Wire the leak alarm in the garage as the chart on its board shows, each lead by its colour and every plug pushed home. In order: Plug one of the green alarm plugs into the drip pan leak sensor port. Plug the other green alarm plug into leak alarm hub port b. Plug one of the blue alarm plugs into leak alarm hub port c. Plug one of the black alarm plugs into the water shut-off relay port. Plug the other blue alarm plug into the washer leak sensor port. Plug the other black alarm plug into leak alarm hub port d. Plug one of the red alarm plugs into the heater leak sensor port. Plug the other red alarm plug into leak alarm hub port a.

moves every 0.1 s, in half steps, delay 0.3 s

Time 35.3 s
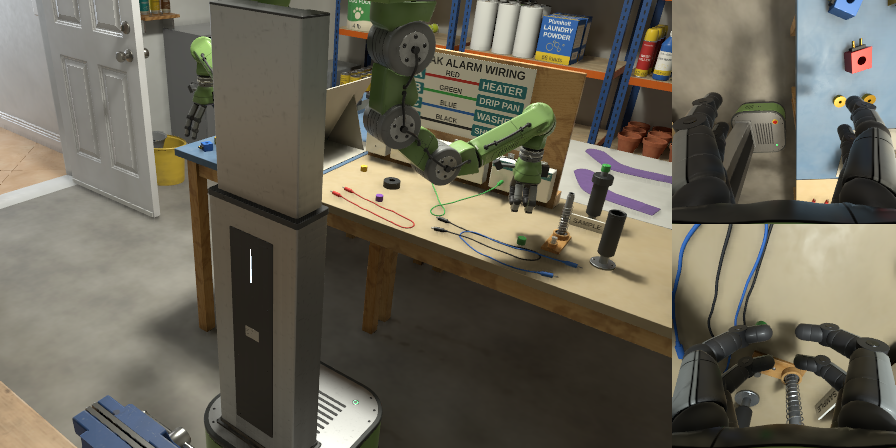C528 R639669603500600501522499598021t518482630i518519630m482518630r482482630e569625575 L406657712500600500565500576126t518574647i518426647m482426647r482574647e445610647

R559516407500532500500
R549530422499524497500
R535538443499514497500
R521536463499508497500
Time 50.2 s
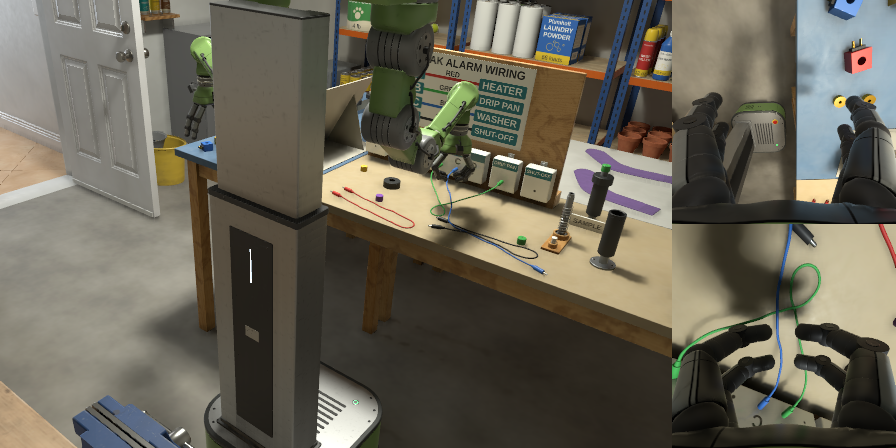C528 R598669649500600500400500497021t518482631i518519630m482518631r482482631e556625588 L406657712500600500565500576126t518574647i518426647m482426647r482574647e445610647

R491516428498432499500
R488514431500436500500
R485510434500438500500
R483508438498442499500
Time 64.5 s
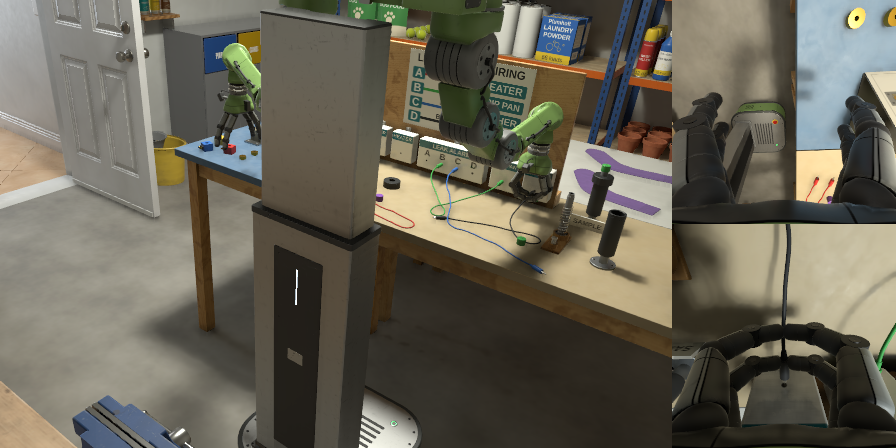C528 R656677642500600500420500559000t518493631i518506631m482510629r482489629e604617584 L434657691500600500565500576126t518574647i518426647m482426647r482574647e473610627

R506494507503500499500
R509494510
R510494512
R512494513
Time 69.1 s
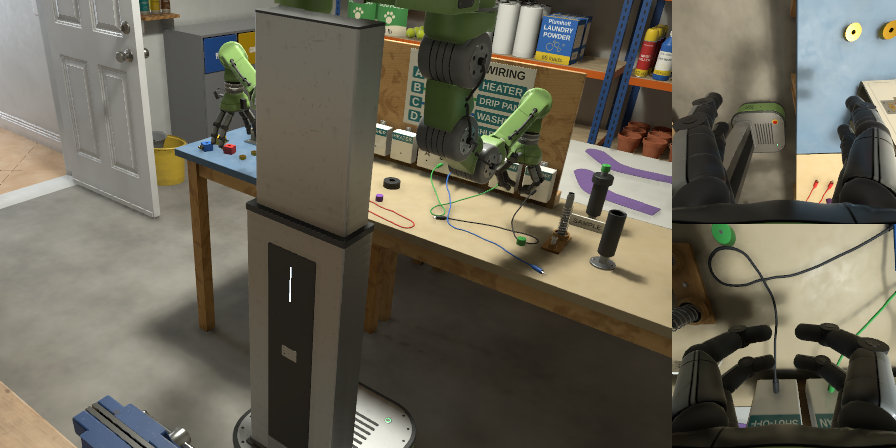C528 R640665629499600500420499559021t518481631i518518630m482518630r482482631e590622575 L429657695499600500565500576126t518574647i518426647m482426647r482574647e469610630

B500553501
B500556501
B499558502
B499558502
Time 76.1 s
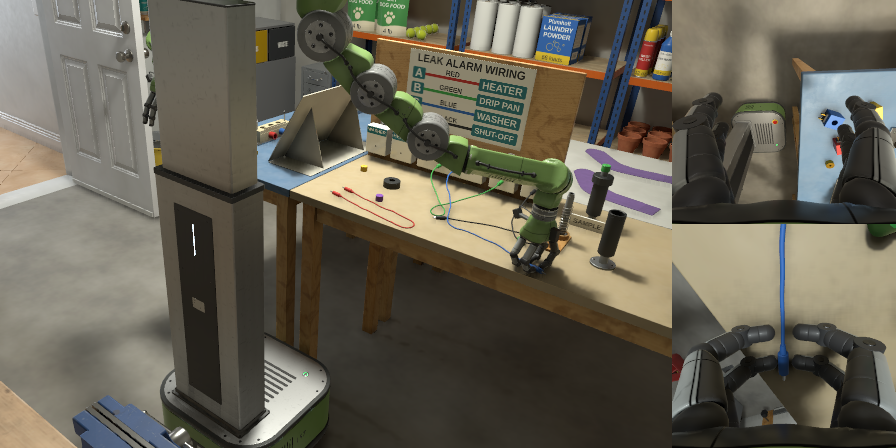C528 R637690564500600500586500551014t518485630i518515630m482515630r482485630e563611579 L364657740500600500564500577126t518574647i518426647m482426647r482574647e404610676

Rt500503500i500495500m500501500r500499500
R496502499500500500500t500504500i500495500
Rt500504500i500495500
Rt500504500i500495500
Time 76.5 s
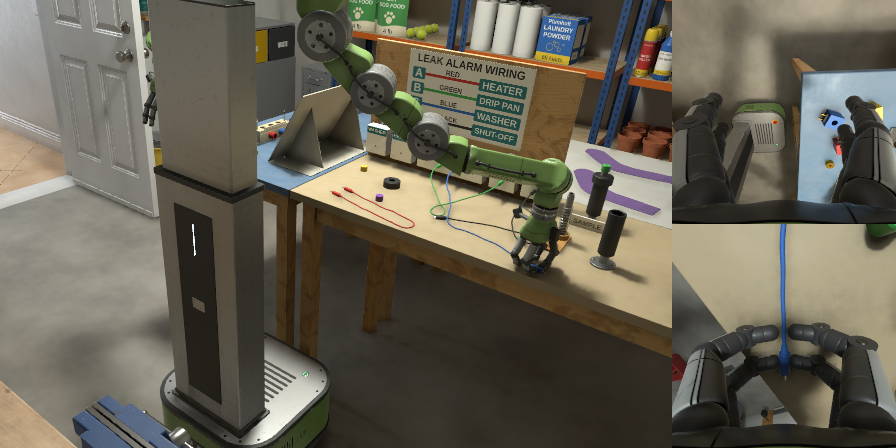C528 R637690564500600500586500551007t518489630i518511631m482513631r482488631e563611579 L364657740500600500564500577126t518574647i518426647m482426647r482574647e404610676

Rt500504500i500495500
Rt500502499i500499499
Rt500506495i500489493m500490495r500510495
Rt500513490i500480485m500480488r500519488
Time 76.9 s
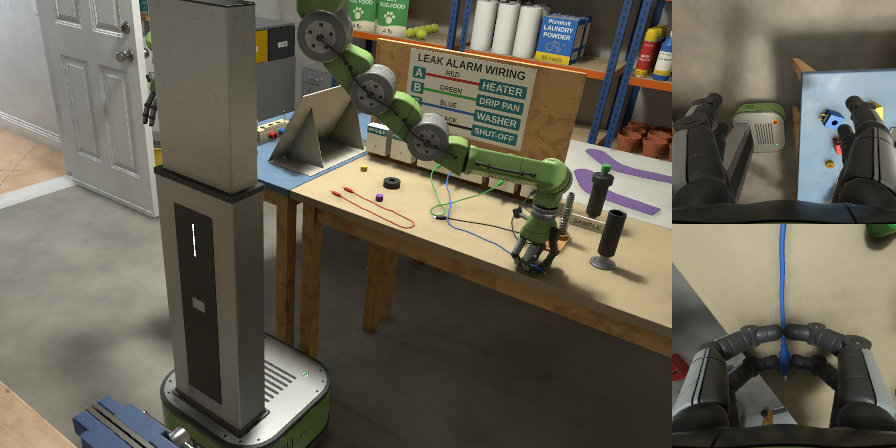C528 R637690564500600500586500551000t518492631i518507631m482514630r482487630e563611579 L364657740500600500564500577126t518574647i518426647m482426647r482574647e404610676

R498496499t500517486i500473478m500475482r500525482
R498486499t500517487i500474479m500477483
R498470499m500477484
R498460499r500523484
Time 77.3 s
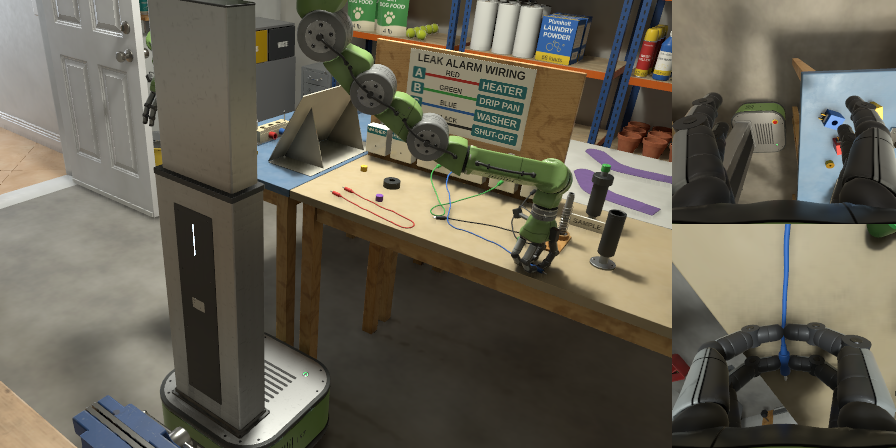C528 R637690564500600500586500551000t518493630i518507630m482511629r482489629e563611579 L364657740500600500564500577126t518574647i518426647m482426647r482574647e404610676

R496472499
hold
hold
hold
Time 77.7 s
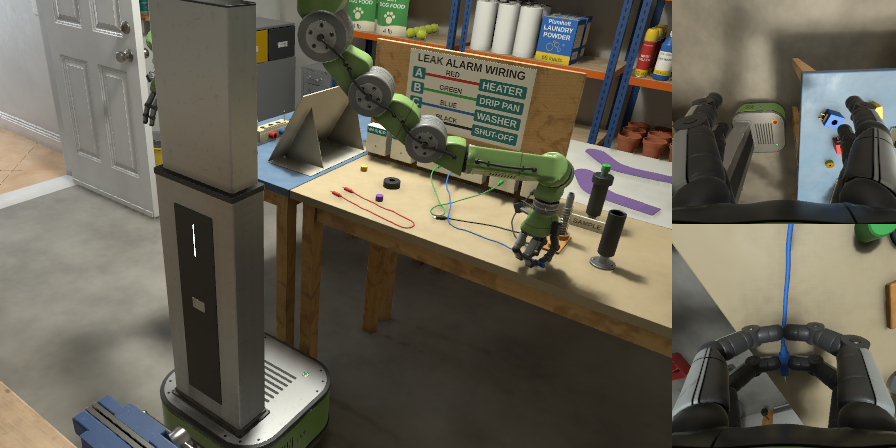C528 R637685564500600500586500551000t518493630i518507630m482510629r482489629e561612579 L364657740500600500564500577126t518574647i518426647m482426647r482574647e404610676

hold
hold
R496496500
hold
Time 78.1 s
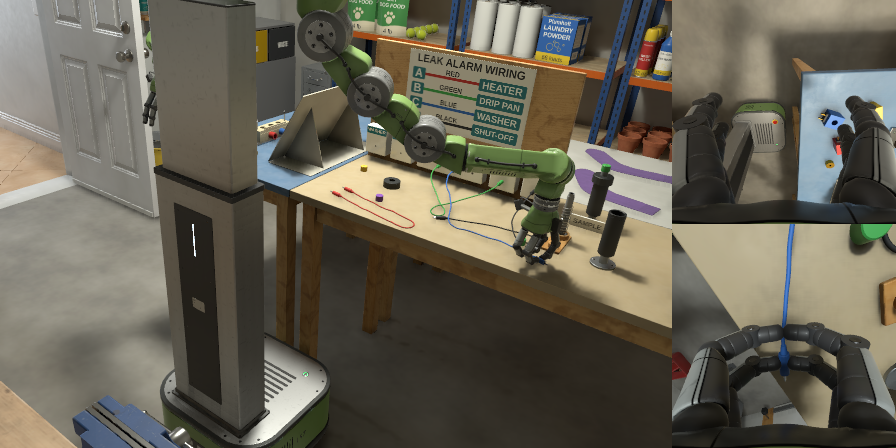C528 R637684564500600500586500551000t518493630i518507630m482510629r482489629e561612579 L364657740500600500564500577126t518574647i518426647m482426647r482574647e404610676

hold
hold
R497480518503496499500
R495458541506492496500
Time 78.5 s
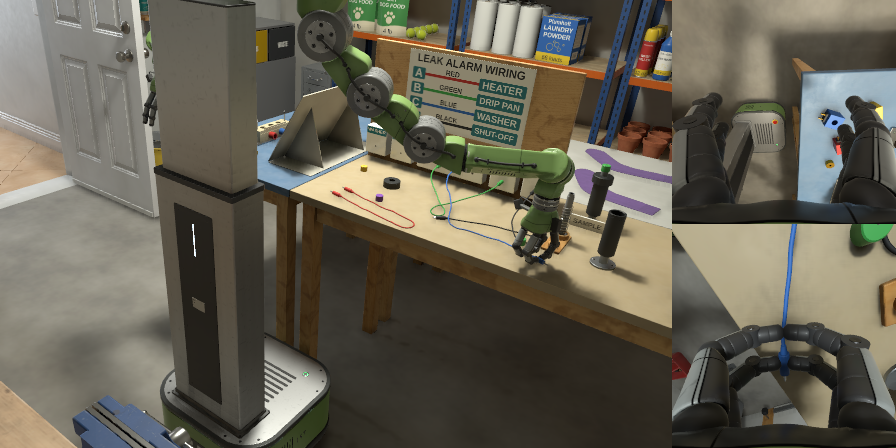C528 R636684564500600500586500551000t518493630i518507630m482510629r482489629e561613579 L364657740500600500564500577126t518574647i518426647m482426647r482574647e404610676

R492434561507488494500
R488422575509486493500
R490414582510484491500
R489414584512482492500
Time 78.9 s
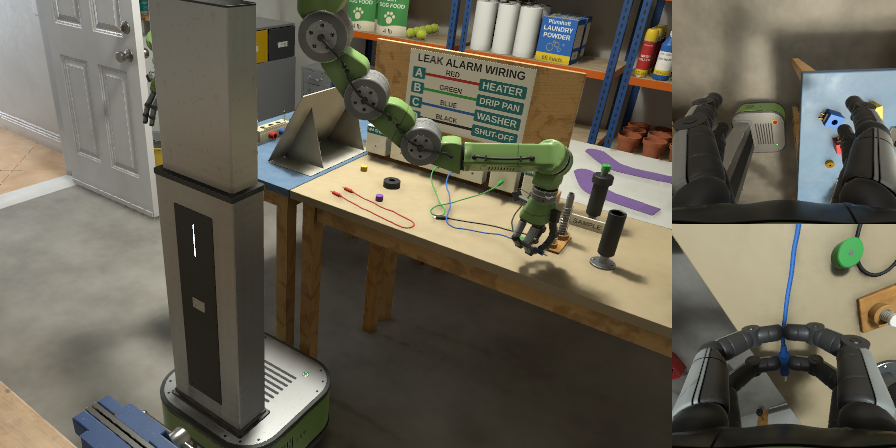C528 R636678570502600503584497554000t518493630i518507630m482510629r482489629e559615581 L364657739500600500564500577126t518574647i518426647m482426647r482574647e404610676

R491414584512482492500
R489416584512484492500
R485420584510482491500
R477424588510482491500
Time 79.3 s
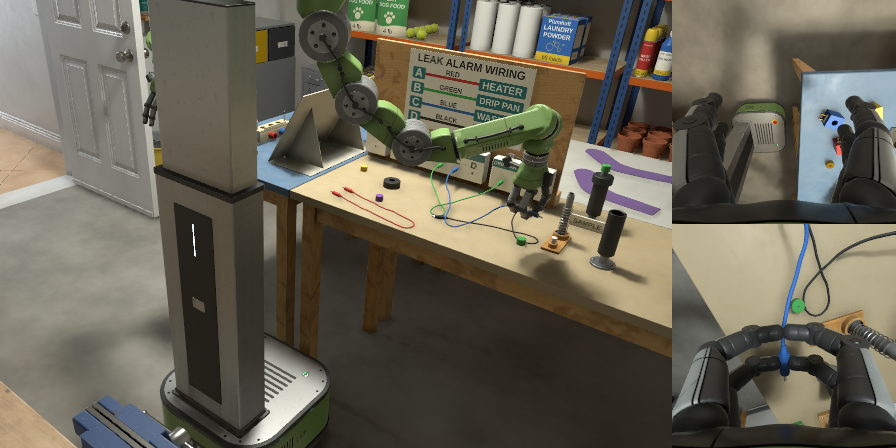C528 R634660587509599510577487563000t518493630i518507630m482510629r482489629e555618587 L364657740500600500564500577126t518574647i518426647m482426647r482574647e404610676

R465432591511482489500
R456440592511482489500
R445450593511482489500
R439456592511482487500
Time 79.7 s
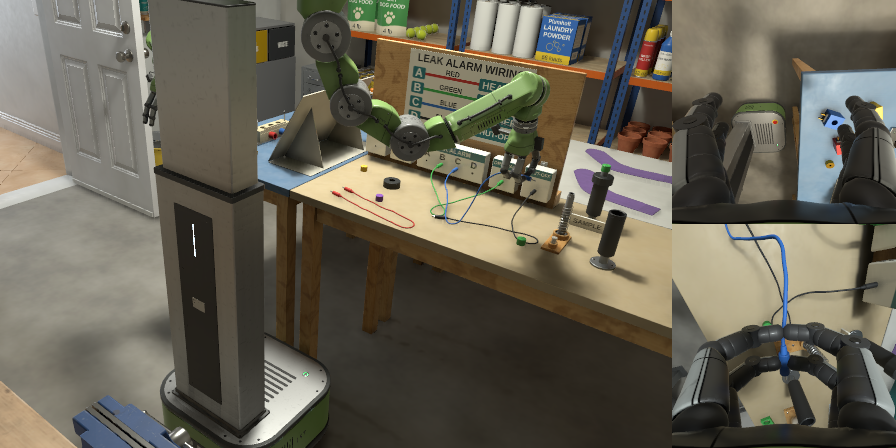C528 R631643606515597518567477571000t518493630i518506630m482510629r482489629e553617593 L364657740500600500564500577126t518574647i518426647m482426647r482574647e404610676

R434460593511480487500
R434460593509480486500
R434462593509482486500
R435462591509484486500
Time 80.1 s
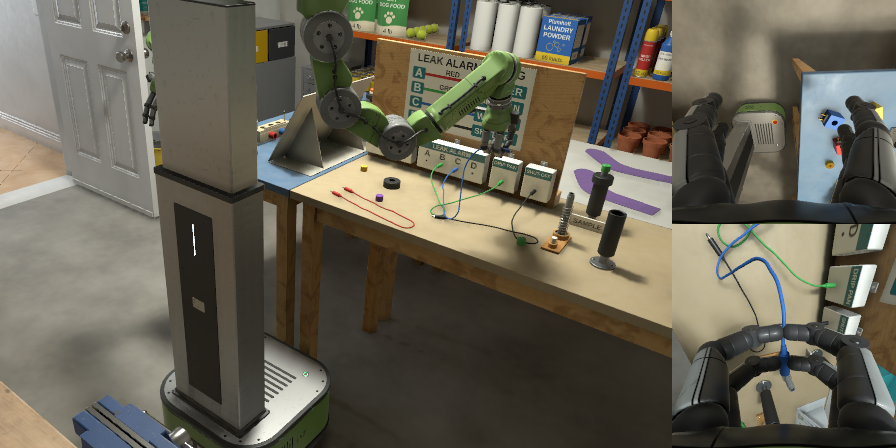C528 R619633627522594527554465577000t518493630i518506630m482510629r482489629e545619599 L364657740500600500564500577126t518574647i518426647m482426647r482574647e404610676

R435462591509484486500
R435462591508482486500
R435468591506480485500
R431472591502476484500
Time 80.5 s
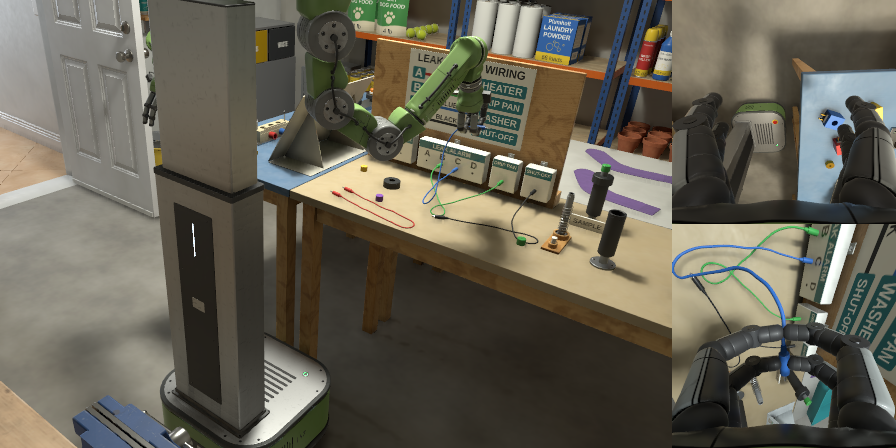C528 R606624647528589536540455580000t518493630i518506630m482510629r482489629e537622605 L364657740500600500564500577126t518574647i518426647m482426647r482574647e404610676

R426488587493470484500
R423504584487462484500
R421522579480454486500
R417534575473448487500
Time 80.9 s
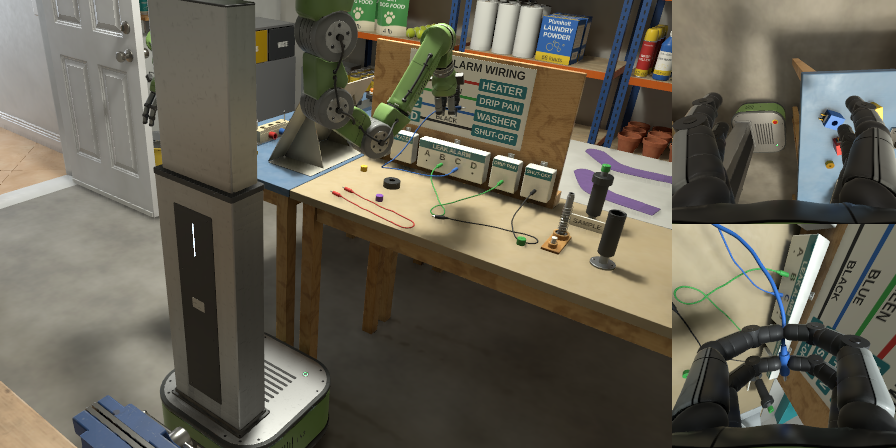C528 R591618667532585542520450584000t518493630i518506630m482510629r482489629e531624612 L364657740500600500564500577126t518574647i518426647m482426647r482574647e404610676

R420542570468444488500
R420546568468442490500
R418548567471440491500
R418550567472440494500
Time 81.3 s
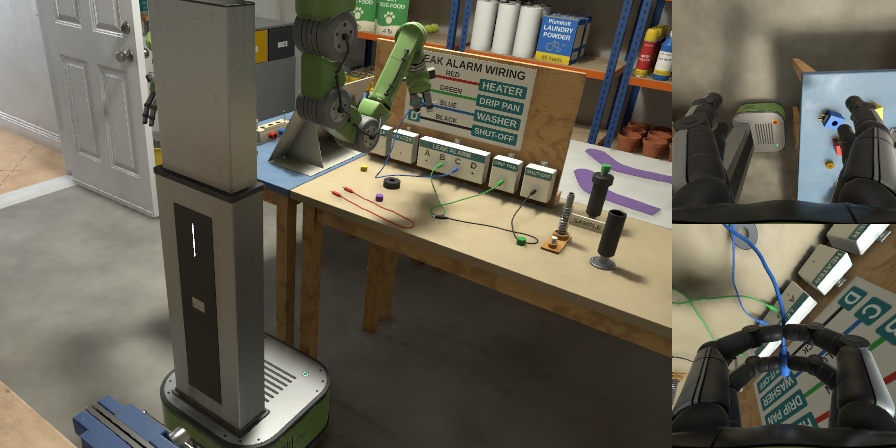C528 R573624685527589537484467593000t518493630i518506630m482510629r482489629e523624619 L364657740500600500564500577126t518574647i518426647m482426647r482574647e404610676

R424554565474442496500
R428558565474446501500r500524484
R438570562477456504500
R451582560480466507500i500475480
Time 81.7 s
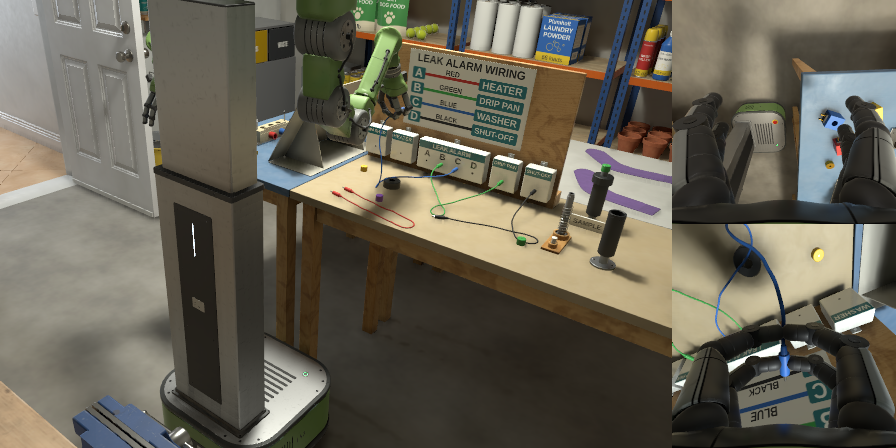C528 R556635700519595525443490581000t518493630i518506630m482510629r482489629e517621627 L364657740500600500564500577126t518574647i518426647m482426647r482574647e404610676

R464594555483480511500r500524483
R475596548487490512500
R485588539489498511500t500517486i500475480
R490576532492500510500
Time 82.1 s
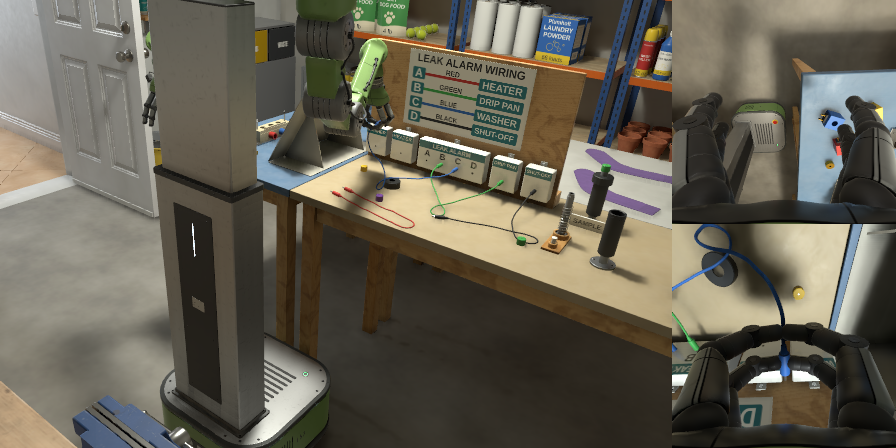C528 R543652714510599512421501561000t518493631i518505630m482510629r482490629e514619637 L364657740500600500564500577126t518574647i518426647m482426647r482574647e404610676

R493560525495502507500
R495546518498502506500
R498530510499502504500
R500516506
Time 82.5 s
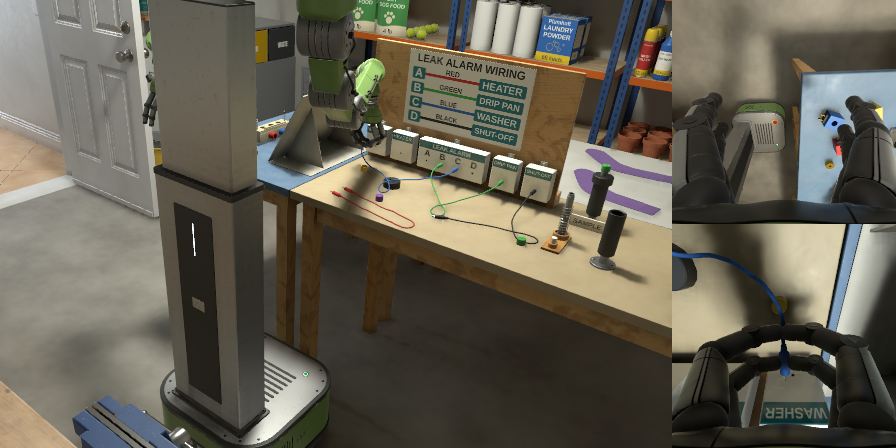C528 R539671722503600502419501558000t518493631i518505630m482510629r482490629e515617646 L364657740500600500564500577126t518574647i518426647m482426647r482574647e404610676

R501506503501502503500
R501502498
hold
R501498496
